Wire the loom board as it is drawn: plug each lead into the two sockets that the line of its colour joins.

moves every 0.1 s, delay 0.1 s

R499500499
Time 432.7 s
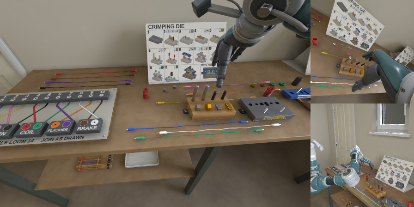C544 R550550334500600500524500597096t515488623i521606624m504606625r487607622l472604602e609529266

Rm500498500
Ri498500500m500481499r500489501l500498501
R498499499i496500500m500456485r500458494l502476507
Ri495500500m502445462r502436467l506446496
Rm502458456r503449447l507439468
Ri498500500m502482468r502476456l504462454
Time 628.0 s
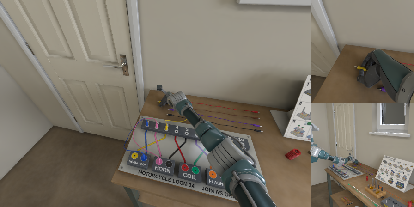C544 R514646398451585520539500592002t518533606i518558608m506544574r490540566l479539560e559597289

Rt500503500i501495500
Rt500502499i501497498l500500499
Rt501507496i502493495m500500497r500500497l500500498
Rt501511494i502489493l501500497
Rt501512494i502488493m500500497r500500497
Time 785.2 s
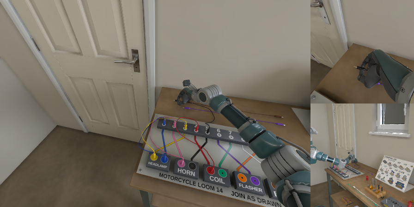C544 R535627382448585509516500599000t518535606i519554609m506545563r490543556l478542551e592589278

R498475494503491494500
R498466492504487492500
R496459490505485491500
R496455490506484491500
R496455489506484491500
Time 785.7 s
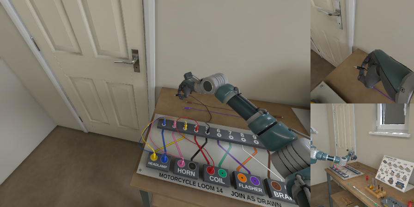C544 R535612379457590505496493600000t518535606i519554609m506545562r490543556l478542551e595582279

R497454489507483491500
R497454488507483492500
R497453488508484492500e505478502
R497455487508484492500e505478501
R497456485508483493500e505479500
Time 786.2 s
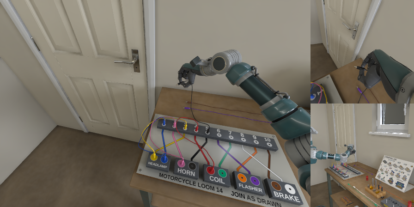C544 R534589374469595506466483593000t518535606i519554609m506545562r490543556l478542551e598571280

R498458482508483493500
R499460479509484494500
R500464475509484494500
R500468473509483495500
R501472472510483495500
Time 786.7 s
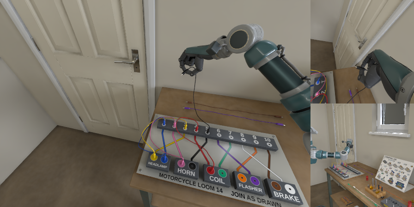C544 R535569364477597513438476575000t518535606i519554609m506545562r490543556l478542551e602562279

R501476471510484495500t500507497i502493496
R502479469510484495500t500506497i501494496
R502481467509483496500t500508496i501493495
R503484464509483496500t500506497i501494496
R504486462510483496500t501508496i502493495e515500482
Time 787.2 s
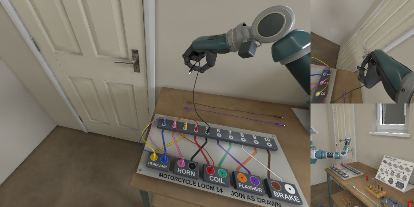C544 R536557349479595523418470548000t517535606i519554608m506545562r490543556l478542551e607561273

R504488460510483497500i502491495
R504490459509483497500t501510495i502490494
R504494461509483497500t501511494i501489493
R503498463510483497500t501513493
R502502465510484498500
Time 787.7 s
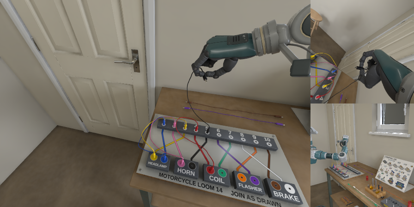C544 R539552330476591534406470516000t516535607i523553608m506545562r490543556l478542551e614562264

R502505466509484498500t503512493
R501509469509483498500i501489492
R500511474510483499500
R499514478510483499500
R499515480510483499500t502510495i502489493e505513484
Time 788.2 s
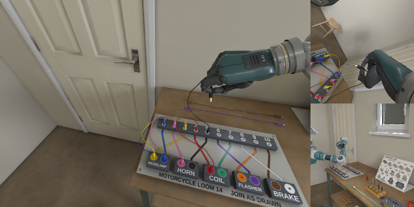C544 R540556315467585542406472483000t517536606i519554609m506545562r490543556l478542551e619569255

R498517481511483499500t502507497i502493496e503514486
R498519483511484500500t502505498i501494497e502516486
R498521484510484500500i499494496
R498523486510484500500
R498525487511483501500
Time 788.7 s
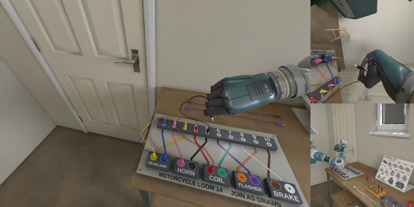C544 R539565306455577546415479451000t517535606i519554609m506545562r490543556l478542551e620576248

R497526488511483502500
R497527489511483502500
R497527489511484502500
R497527489510484503500
R496526490510484503500e495515492
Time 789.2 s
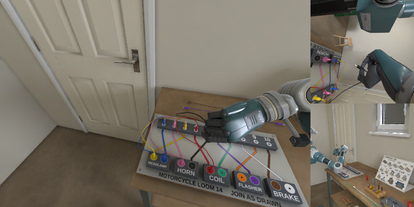C544 R538578300438565544434488426000t517535607i519554609m506545562r490543556l478542551e618587243

R497526491510483504500e495514493
R497526491510483504500
R497527491509484505500
R497528492508485505500
R498533494506489503500
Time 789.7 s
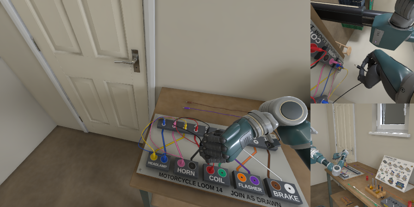C544 R536591295422552533459497409000t517535607i519554609m506545562r490543556l478542551e615596239

R498540497503494501500
R498539498
R499530499
R500518500t501507496
R499510500t500506497
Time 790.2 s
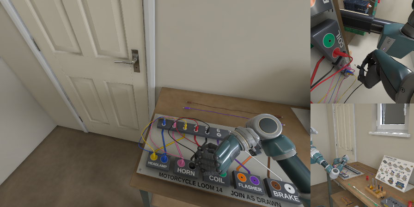C544 R536608294418549529467500406000t517535607i519554609m506545562r490543556l478542551e611603235

R499506499
R499505499
R499504499
hold
hold
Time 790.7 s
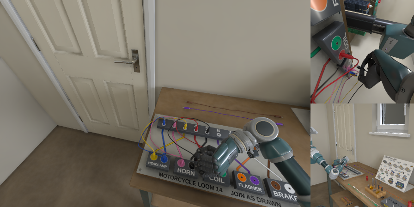C544 R536612294418549529467500406000t517535606i519554609m506545562r490543556l478542551e611604233

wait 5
R497506502499500501500e500500501
R495512504497500502500
R495514505496500502500
R496512503496500502500
R497509501
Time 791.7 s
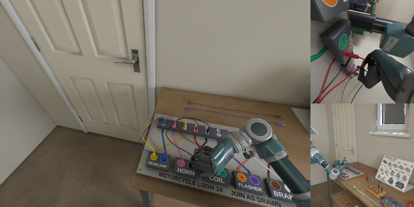C544 R535615295417549527467496406000t517535606i519554609m506545562r490543556l478542551e609606234

R498506500
R499504499
R500504499
R501502498
R503501497
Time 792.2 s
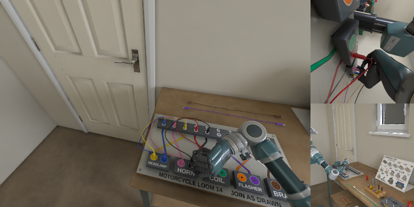C544 R534619296416548526467494406000t517535606i519554609m506545562r490543556l478542551e608607234

R504500496t502507497i502493496
R504500495t502509496i502491495
R502501497t502510495i502490494
Rt502511495i501489493
R498501500t502512494i501488492
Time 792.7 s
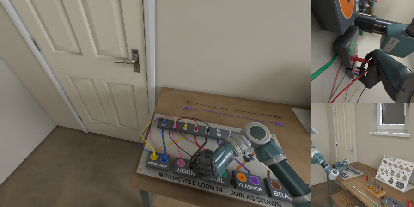C544 R536619294416548526467494406000t516535606i520555609m506545562r490543556l478542551e609606232

R497501501t503513493i501487491
R497501501
R498501500
Rt503512494i503488492
R499501499t503513493i503487491
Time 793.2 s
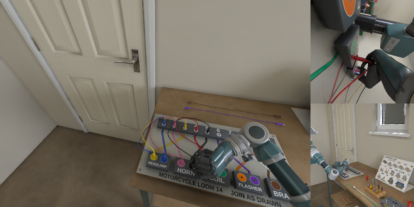C544 R536619295416548526467494406000t516536606i518555609m506545562r490543556l478542551e609607233

hold
hold
Rt504520488i504481485m500500501r500500501l500500501
R499502499t506528480i507474477
Rt506529478i507473475
R500503500l501500500
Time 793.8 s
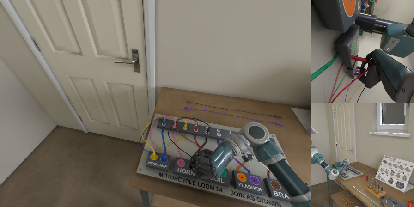C544 R536619295416548526467494406000t516536606i519555609m506545563r490543556l478542551e609607233

R500504500r500500499
R500505500i508471474m500500499
R499505499
R499504499
hold
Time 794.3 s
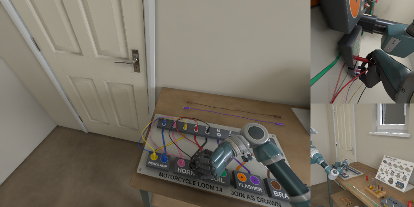C544 R536620295416548526467494406000t515539605i518557610m507545563r490543556l478542551e609607233

hold
hold
R499502500
R499503500
R499504500
R500507500499501500500
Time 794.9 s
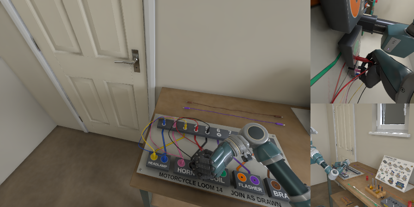C544 R536620295416548526467494406000t515539605i518557610m507545562r490543556l478542551e609607233

R500510501
R500511501498500500500
R500511501
R500510501
R500509501499500500500
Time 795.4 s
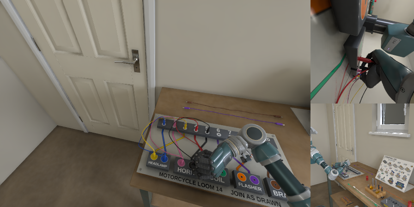C544 R536622296416548525467492406000t513540604i518558610m507545562r490543556l478542551e608608233

hold
R499506500
hold
hold
hold
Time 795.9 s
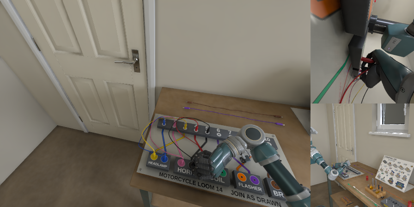C544 R537623296416548525467491406000t513540604i518558610m507545562r490543556l478542551e608608233

R499504499
hold
hold
R499501499t508525481i508469473
R499499499t507518488i506476481m500499503r500499502l501499501
Rt505503497i502492492m500498507r500499504l501498505
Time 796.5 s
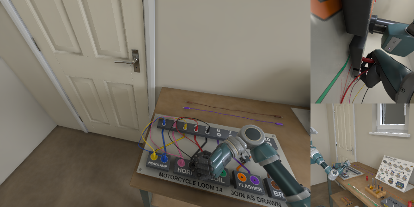C544 R536624295416548525467491406000t514540605i518558610m507545562r490543556l478542551e608608233

R498498500501500500500t504492501i500505497m500500508r500497507
R498496499503500498500t503490502i499507498m500500509r500498507
R497493499504500497500t502490502i499508499r500499505
R496491498505500496500t500495501i499504500r500500502l500500502
R496492498505500495500t500499500i500501500r500500502
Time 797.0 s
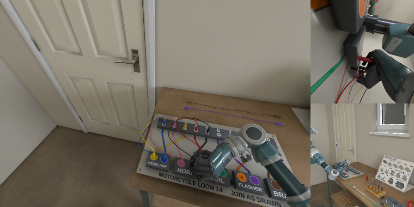C544 R536622295417549527467495406010t518529607i518565607m507544574r490540565l479540556e608608233

R498495499
Rt500501500i500499500l500500502
Ri500499500
R498500499
Rt499502500i500498500l500499501
Rt500505500i501495500
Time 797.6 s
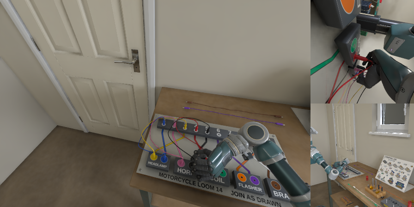C544 R535620295419551529467500406009t518530606i518564607m507544574r490540566l478540559e609606233

hold
Ri500495500
Rt500502500i500495500
Rt500497500
Rt500496500i501495500
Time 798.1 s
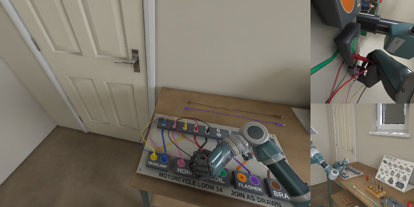C544 R535620295419551529467500406001t518534607i518558608m507544574r490540566l478539560e609607233

Rt500504497i501495497m500500499r500501499l501500499
Rt502517491i503486490m500500497r500500498l501500497
Rt503526483i505479482r500500497
Rt504528481i506476480m500500497r500500497l501500497
Rm500500497r500500497l501501497
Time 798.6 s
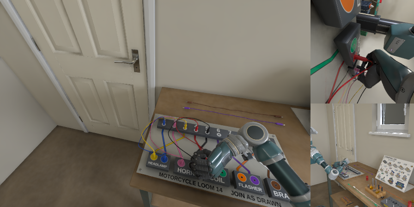C544 R535620295419551528467500406000t518536605i519555607m507544572r490540564l479539558e609607233

Ri506475479m500500497r500500497
Rt505527480m500500497r500500497l500500498
Rm500500497r500500497l500500498
hold
Rm500500497r500501497l500501498
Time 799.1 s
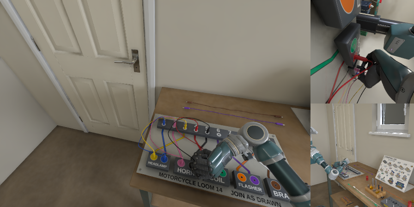C544 R535620295419552528467500406000t517537606i519556608m507544567r490540559l479540554e609607233

R499500499501500500500
Rm500500497l500501498
hold
Ri507474477m500501498r499501499l500501499
R499500500
hold
R499501500r500502499
R499503500
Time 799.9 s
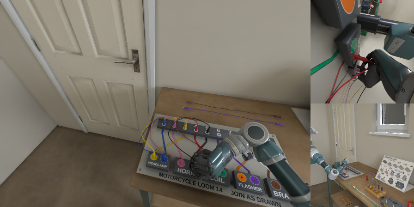C544 R535620295419551529467500406000t517537606i519556608m507545562r490541556l478542551e609607233

R499505501499500500500
R499508501498500500500
R500510502498500500500
R501510502498500500500
R501511501
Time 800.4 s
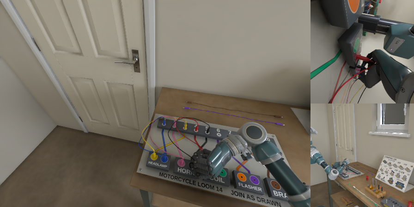C544 R536621296418551528467498406000t516538605i518556608m507545562r490543556l478542551e609607234

R501511501
hold
R500509500
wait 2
R499504499501500499500
R499501499502500499500
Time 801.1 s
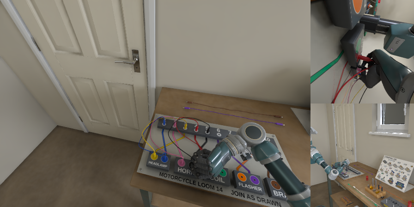C544 R536622296419551527467498406000t514539604i518557608m507545562r490543556l478542551e609607234

R499500499502500499500
R499500499
R499500499
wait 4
Rt506523484i506474480m500500501r500500501l500500501
Rt504512493i503487490m500499505r500500503l501498502
Rt502497500i500503498m500499506r500498507l501498505
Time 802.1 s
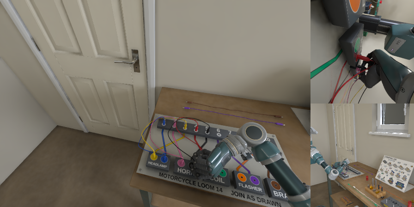C544 R535622296419551528467500406000t516539605i518556608m507545563r490543556l478542551e609607233

Rt502490503i499509499m500498508r500498508l501498507
Rt502488504i499510500m499499507r500498506
Rt501490503i499508501m499500506
Rt500497500i499502501r500500502l500500502
hold
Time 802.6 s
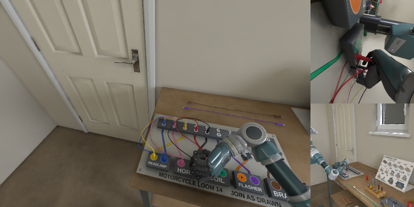C544 R535622295419552528467500406012t518527608i518566608m506543573r490540565l479539559e608607233

Rt500502499r500500501
hold
R503496497t500501499e505494497
R511490495
R516483495500502499500
R516479497498504498500
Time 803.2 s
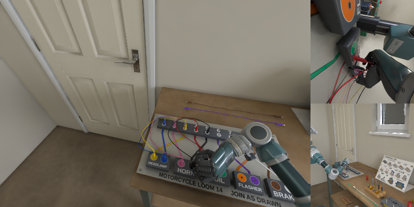C544 R539619294419552529467500406011t518529606i517566608m506543574r490540566l479539560e610605232

R512474503496508497500
R507470510493513496500
R502468515491516495500
R500467517490517495500
R500468519490517496500
